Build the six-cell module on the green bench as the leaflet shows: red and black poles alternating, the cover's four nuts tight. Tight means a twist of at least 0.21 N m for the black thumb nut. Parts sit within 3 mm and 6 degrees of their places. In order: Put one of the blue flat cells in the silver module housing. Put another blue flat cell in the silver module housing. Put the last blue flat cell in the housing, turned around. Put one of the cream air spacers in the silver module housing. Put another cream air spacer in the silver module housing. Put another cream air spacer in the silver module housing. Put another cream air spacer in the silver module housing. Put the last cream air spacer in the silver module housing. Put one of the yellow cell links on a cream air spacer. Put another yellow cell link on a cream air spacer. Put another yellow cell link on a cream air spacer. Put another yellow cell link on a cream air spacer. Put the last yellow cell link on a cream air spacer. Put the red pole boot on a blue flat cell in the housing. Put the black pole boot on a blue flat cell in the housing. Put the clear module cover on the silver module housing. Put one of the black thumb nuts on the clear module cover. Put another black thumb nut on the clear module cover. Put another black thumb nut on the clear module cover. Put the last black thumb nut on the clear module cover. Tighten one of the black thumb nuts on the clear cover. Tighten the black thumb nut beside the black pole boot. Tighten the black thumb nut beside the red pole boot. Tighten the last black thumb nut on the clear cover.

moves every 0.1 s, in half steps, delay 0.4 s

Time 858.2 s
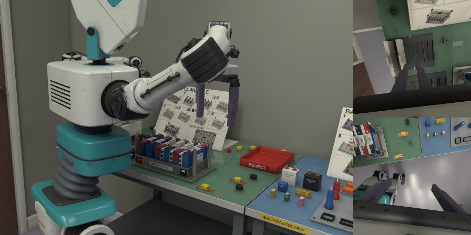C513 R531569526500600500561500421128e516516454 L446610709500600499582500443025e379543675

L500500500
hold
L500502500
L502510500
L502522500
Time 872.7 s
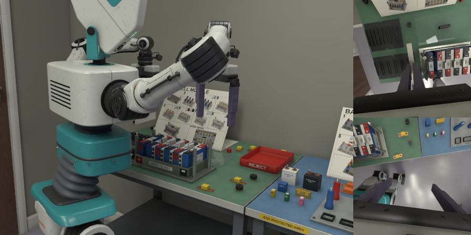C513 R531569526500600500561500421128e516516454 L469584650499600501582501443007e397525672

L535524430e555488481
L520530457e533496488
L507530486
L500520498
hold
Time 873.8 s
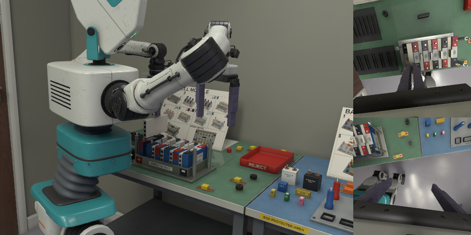C513 R531569526500600500561500421128e516516454 L480590627499600500582500443007e417520667

L500534500
L500538500
L500544500
L500548500
L500546500
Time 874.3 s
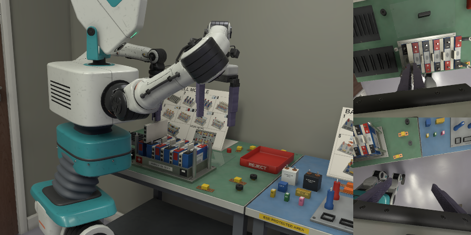C513 R531569526500600500561500421128e516516454 L480598628500600500582500443007e417524669

L500542500
L500536500
L500530502
L500520500
L500512500500500500515e504498498
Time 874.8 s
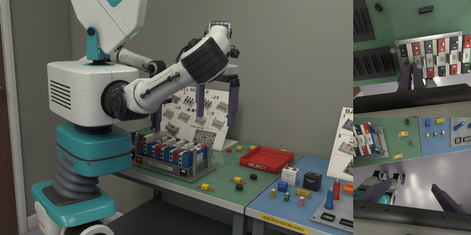C513 R531569526500600500561500421128e516516454 L480611628500600500582500443007e419530670

L500506500
hold
hold
hold
hold
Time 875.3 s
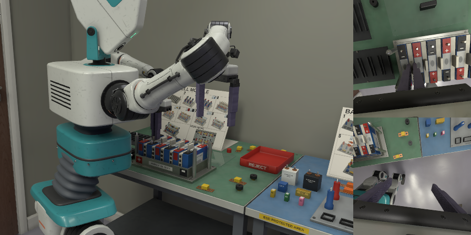C513 R531569526500600500561500421128e516516454 L480616628500600500582500443020e420531670

hold
R502500498500502500500
R504502496502508500500
R506504492504514502500e495512486
R508506490506518504500e493516482
R512508489508522504500e495524480
R511512487508526504500e495530478
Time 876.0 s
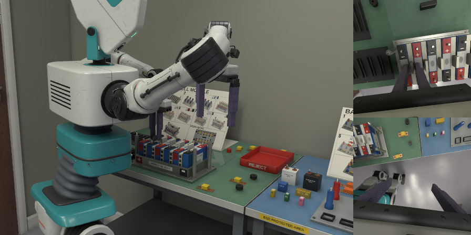C513 R531569525500600500560500420128e516517453 L480616628500600500582500443022e420531670

R511514487508528506500e495534478
R512516489508530508500e499542480
R512520491510534510500e501548482
R510526498511534512500e503552482
R506528504511534514500e510558490
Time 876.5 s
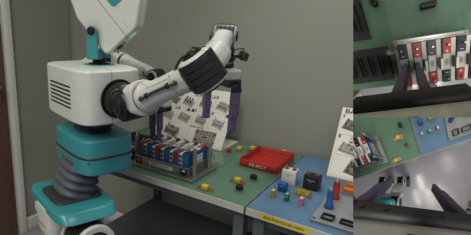C513 R534572522497600509540509409128e514524447 L480616628500600500582500443022e420531670

R505532512509532516500e512558493
R503532520509530518500e518558503
R499532528507528518500e525556511
R496532536505526518500e527558519
R494532544503524516500e533554528 Le500502500
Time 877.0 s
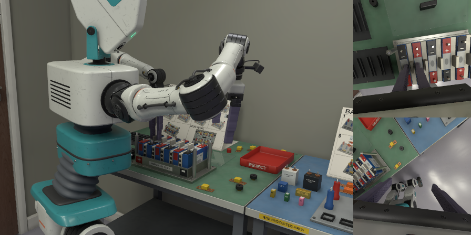C513 R537578522490598520510521403128e516540444 L480616628500600500582500443022e420531670

R490528551499520516500e540546534
R487522559497518514500e546538550
R485520559494516510500e542528550
R485518557492514508500e541516554
R485514555490512504500e541504560
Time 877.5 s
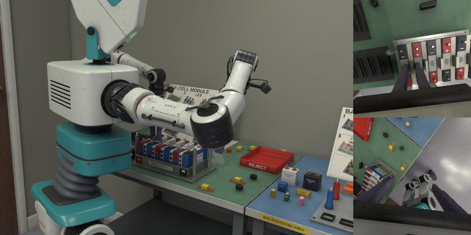C513 R536587531481594528482525405128e525555450 L480616628500600500582500443022e420531670

R485510553488510501500e539496560
R484508547486508497500e535486558
R486506541486510495500e529478555
R490504537486510491500e527472555
R493504530485510489500e522466551 L500502500
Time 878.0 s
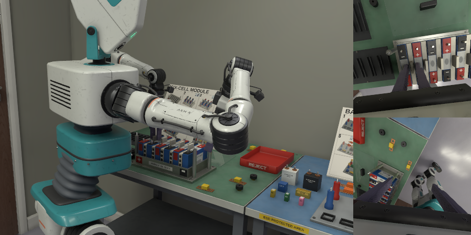C513 R532592547476594523467515407128e537559466 L480616628500600500582500443022e420532670

R497500526487510489500e516468545 Le500498500
R499500520489508486500e512468537
R503502516489508486500e508466536
R505500512489508488500e505466530
R504498510491508488500e505478526
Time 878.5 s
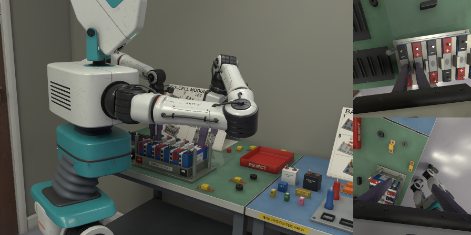C513 R529593558485598510459503409128e544551481 L480616628500600500582500443022e420531670

R504496506496506490500e503482516
R502500502496504494500
R502500502498502496500
hold
hold
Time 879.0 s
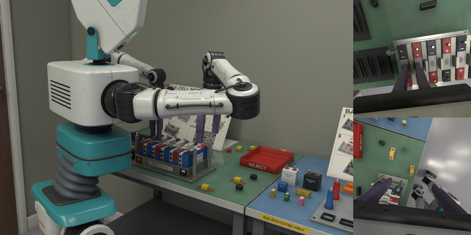C513 R529593561497600501452500412128e545543489 L480616628500600500582500443022e421531670

R500512500500500500460 L500482500
R500530500500500500460 L498462502
R500556500500500500460e500518492 L486440511
R500578500e500526492 L469428524
R500590500500500500460e500532494 L444444541
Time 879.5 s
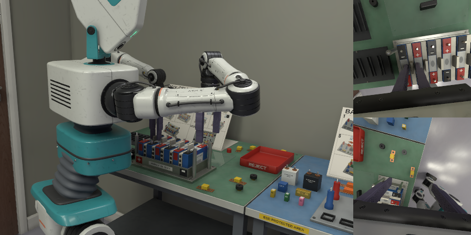C513 R530593562500600500451500413128e546543490 L480616628500600500582500443022e420531670

R500594500500500500460 L423472556
R500592500500500500460 L413486564e391516515
R500584500502500500474 L413488564
R500564500 L413490564
R498540500 L411492566
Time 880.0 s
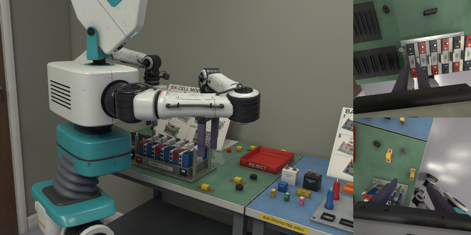C513 R530615562500600499451499413066e546551489 L469601636501600500582499443022e402528673

R500516502 L411492566502500502500
R500504500 L411492564
L413490564
L413490566
L415490566
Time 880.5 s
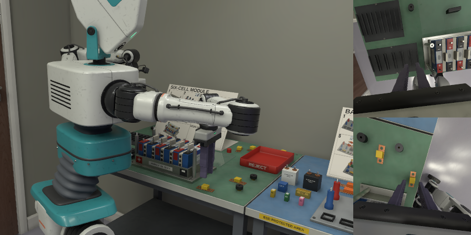C513 R530630562500600500451500413040e545557488 L447598653501600499582499443022e371538672

L419490562
L438492547
L459496530
L481500515
hold
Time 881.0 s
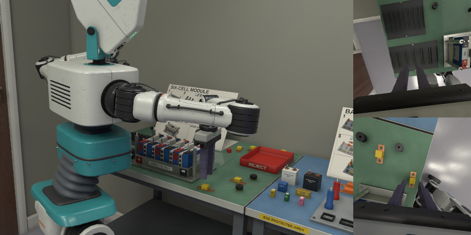C513 R530630562500600500451500413040e545557488 L423595670501600500582499443022e350551662

L500500502
hold
hold
hold
R498510498
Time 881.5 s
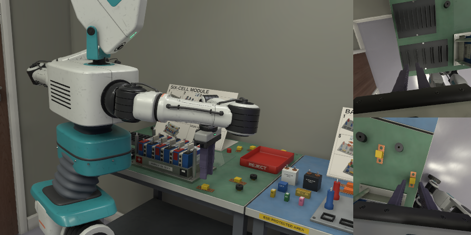C513 R530630562500600500451500413040e545557488 L416594675500600500582500443022e347554660

R498520498
R500534498
R500544500
R500540500
R500530500
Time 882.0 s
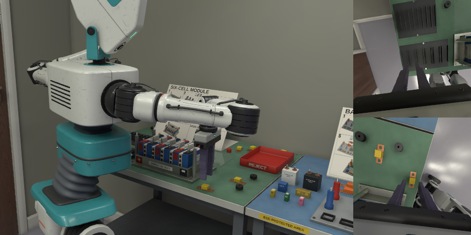C513 R530632561500600500451500413040e545558488 L416594676500600500582500443022e347553660

R500518500
R500510502
hold
R500502500
R500500500500498500460
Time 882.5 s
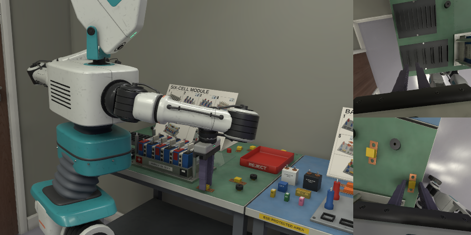C513 R530641561500600500451500413040e545562489 L416594676500600500582500443022e347553660

hold
R500500500
hold
hold
hold
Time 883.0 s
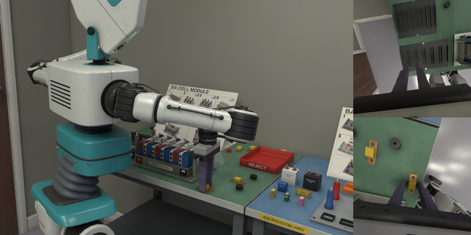C513 R530642562500600500452500412040e545562489 L416594676500600500582500443022e347553660

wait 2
R500486500
R498466502
R492440510500502500500
R485420517
R481410521498502500500
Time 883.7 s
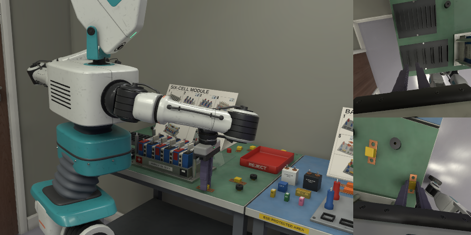C513 R530641562500600500452500412021e545561489 L416594676500600500582500443022e347553660

R479406523
R477406527500502500500
R473412531500502500500
R460432546498504500500e503458564
R447456563500506500500
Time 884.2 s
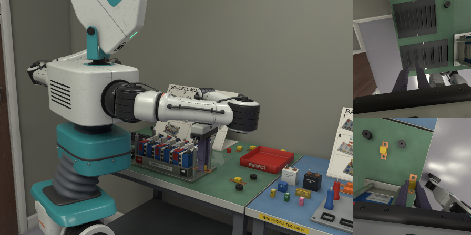C513 R526619566500600500450500413021e547554494 L416594676500600500582500443022e347553660

R439484573500506500500
R436506577500506502500
R438516575502506502500
R443518569502506500500
R456514550
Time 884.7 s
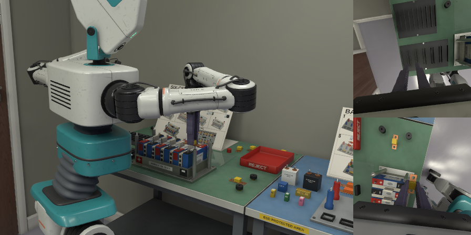C513 R514603580501600499447500415021e546545514 L416594676500600500582500443022e347554660

R473508531502502500500
R489504515
hold
hold
hold
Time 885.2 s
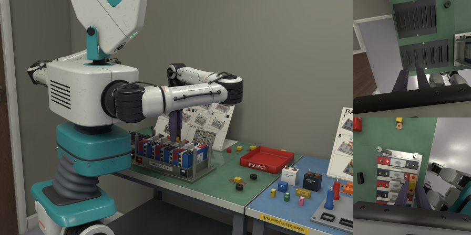C513 R500607596500600499443499418021e541545534 L416594676500600500582500443022e347554660

R500510502
R502520502500498500500
R502524500
R502522500
R500520500
R500518500
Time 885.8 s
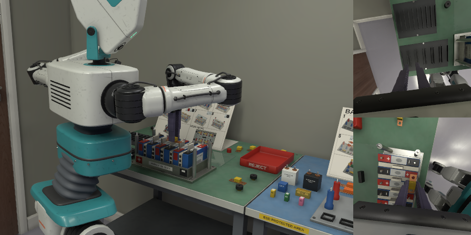C513 R500609597500600500443500418021e541547535 L416594676500600500582500443022e347554660

R500514500
R500510500500500500511
hold
hold
hold
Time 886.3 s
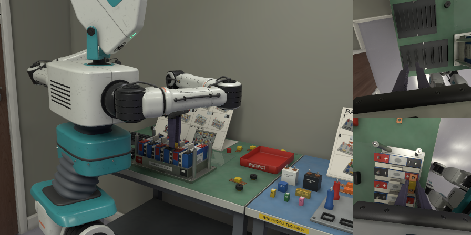C513 R500615597500600500444500417021e541550534 L416594676500600500582500443022e347554660

hold
hold
hold
hold
R500486500
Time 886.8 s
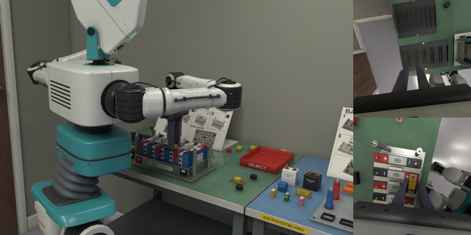C513 R500615597500600500444500417032e541550534 L416594676500600500582500443022e347554660

R502468500
R514444497
R530432493
R557452483
R583482476500502500508
R595504473
R595518473
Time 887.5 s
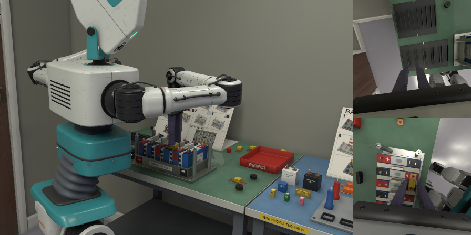C513 R502606597500600500444500417032e542545532 L416594676500600500582500443022e347554660

R591528476
R589536478
R585548478500502500500
R581556478e504522466
R579560478e503518472
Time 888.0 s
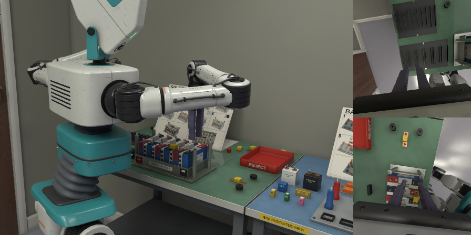C513 R525605590500600500443500418040e546547517 L416594675500600500582500443022e347554660

R577560478
R575558478
R569552481500502498500
R551540488
R532526492
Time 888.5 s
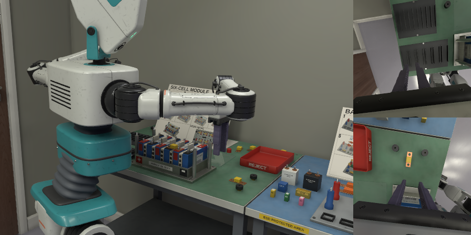C513 R550621583499600500442499418040e547553508 L416594675500600500582500443022e347554660

R516510497
hold
R500500500
hold
hold
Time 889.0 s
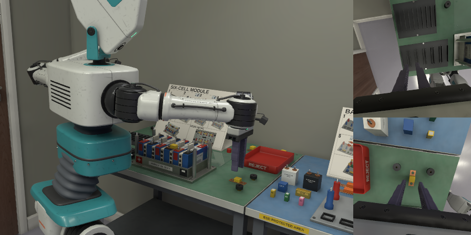C513 R563630580499600500442499419040e547557507 L416594676500600500582500443022e347554660

R498508498
R498518498500498500500
R498534498
R500544500
R500540500
R500530500
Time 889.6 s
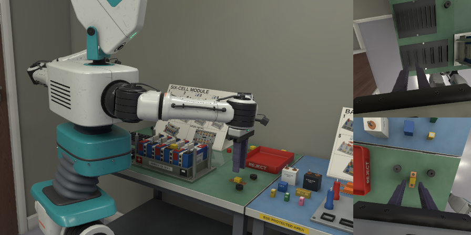C513 R562632580500600500442500418040e547558507 L416594676500600500582500443022e347554660

R500518500
R500510500
R500504502
hold
R500500500
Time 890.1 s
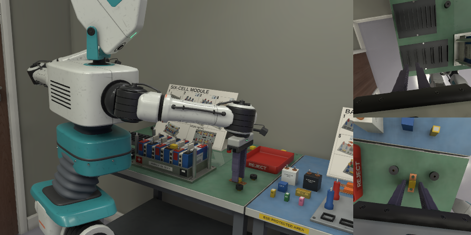C513 R562641580500600500442500418040e547562507 L416594676500600500582500443022e347554660

R500500498500500500460
hold
hold
hold
hold
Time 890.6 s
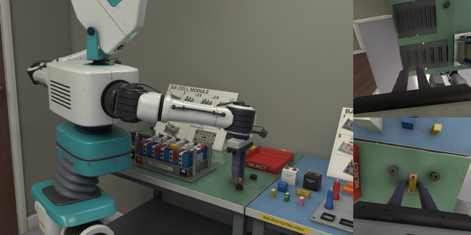C513 R562642580500600500442500418040e547562507 L416594676500600500582500443022e347554660

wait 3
R500484502
R496466502
R474446509
R449434518
R431432525
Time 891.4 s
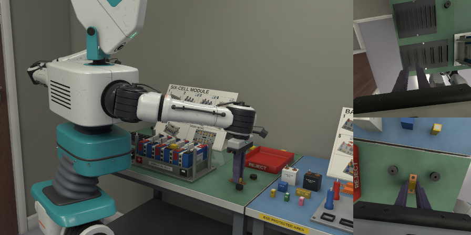C513 R562642579500600500442500418021e547562507 L416594676500600500582500443022e347554660

R423436530
R421438530
R419440530
R417442530
R413448532
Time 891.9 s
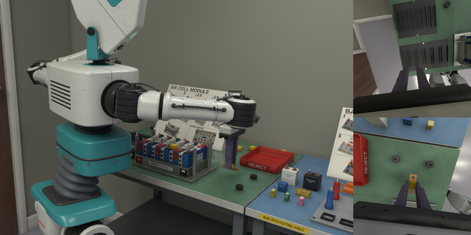C513 R550626584500600500442500418021e547555510 L416594676500600500582500443022e347554660

R410464534e489476555
R406480537e487480555
R402490537
R400494537
R402496537
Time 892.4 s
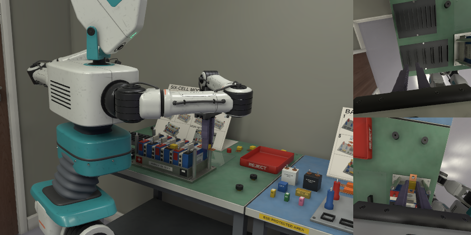C513 R527610593500600500442500418021e545548522 L416594676500600500582500443022e347553660

R402498537
R404498537
R412498534
R433498525
R457498516
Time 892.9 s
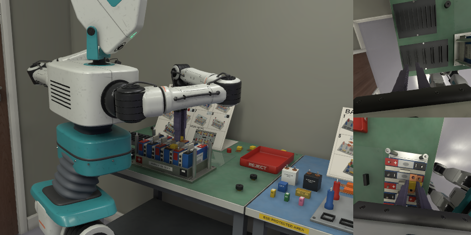C513 R500608603500600499442500418021e538546541 L416594676500600500582500443022e347553660

R478498507
hold
hold
hold
hold
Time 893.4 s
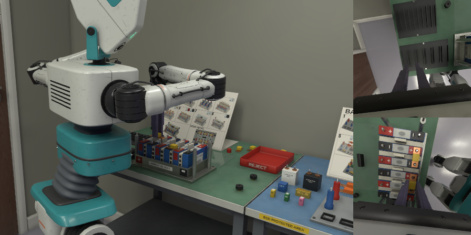C513 R481607610500600500442500418021e530545553 L416594676500600500582500443022e347553660

R502510500500498500500
R502522502
R502524502
R500522500
R500520500
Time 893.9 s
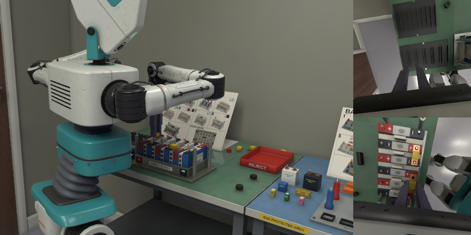C513 R481607610500600500443500418021e530546553 L416594676500600500582500443022e347554660

R500518500
R500514500
R500510500500500500511
R500506500
hold
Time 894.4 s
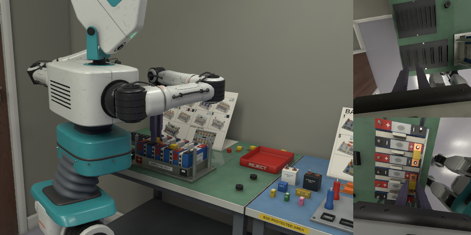C513 R481614610500600500443500418021e530549553 L416594676500600500582500443022e347554660

hold
hold
hold
hold
hold
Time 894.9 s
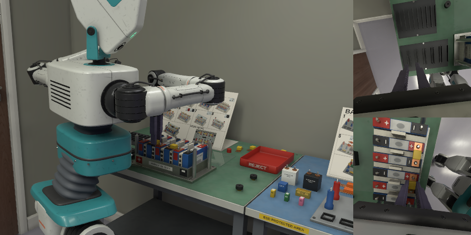C513 R481615610500600500443500418031e530550553 L416594675500600500582500443022e347554660

R500490500
R500480500
R500466500
R500456500
R500460500
R500474500
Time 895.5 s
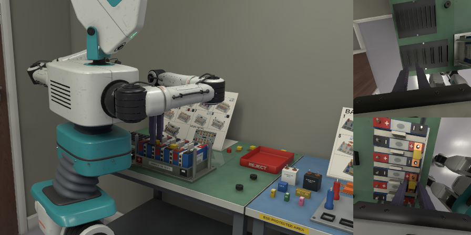C513 R481613610500600500443500418032e530548553 L416594676500600500582500443022e347554660

R500488500
hold
hold
B501500503
B502500511
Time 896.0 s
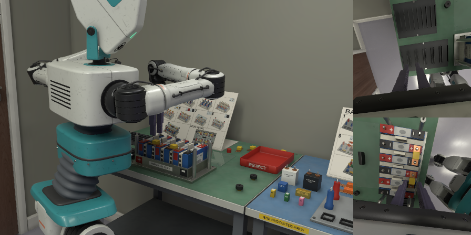C513 R481605610500600500443500418032e530544553 L416594676500600500582500443022e347554660

B505500523
L498500500 B507500536
B510500547
R498500502 L498500500 B512501556
B513501563
B514501569
